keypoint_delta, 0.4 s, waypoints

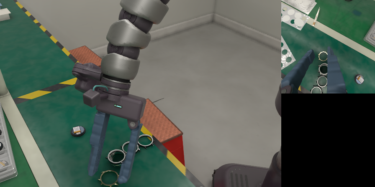R -102 519 407, -24 86 -45, -95 -11 29, 55. Camera 1316, 0 60 80, 100 0 0

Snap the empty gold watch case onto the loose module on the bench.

R499528503502500503502500501
